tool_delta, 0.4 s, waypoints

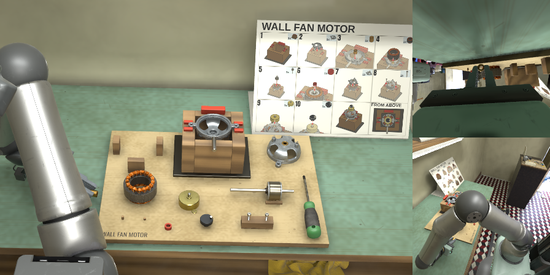R -224 1149 1127, 82 56 -14, 17 0 99, 14. Base. Camera 1191, 3 65 76, 100 -4 0

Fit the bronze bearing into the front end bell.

R477491513502529497486 B500500500
